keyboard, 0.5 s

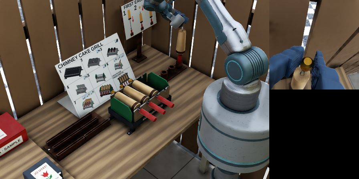R 271 990 1744, 76 58 29, 36 0 -93, 21. Base. Camera 1325, 0 65 76, 100 0 0

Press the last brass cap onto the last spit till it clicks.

> a1 f27 x20
